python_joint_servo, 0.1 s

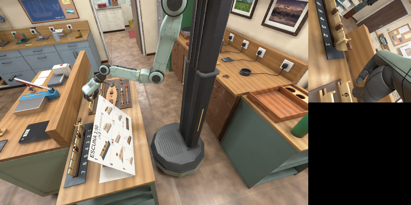R joints 20 9 95 21 -61 -61, 655 -145 143, 28 -31 -91, 85 51 9, 3, tips 20 41 148, 21 72 151, 8 53 90, -13 48 80. Torso joints 782. Base. Camera 373 736 796, -15 -72 -68, -96 27 -7
arm.servo_j([0.354, 0.159, 1.662, 0.370, -1.066, -1.070])
arm.gripper.move(0.003)
arm.move_thumb(0.020, 0.041, 0.148)
arm.move_index(0.021, 0.072, 0.151)
arm.move_middle(0.008, 0.053, 0.090)
arm.move_ring(-0.013, 0.048, 0.080)
torso.move(0.782)
base.move(0.000, 0.000, 0.000)

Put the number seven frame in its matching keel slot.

arm.servo_j([0.390, 0.170, 1.673, 0.239, -1.086, -0.845])
arm.gripper.move(0.002)
arm.move_thumb(0.020, 0.040, 0.148)
arm.move_ring(-0.013, 0.048, 0.079)
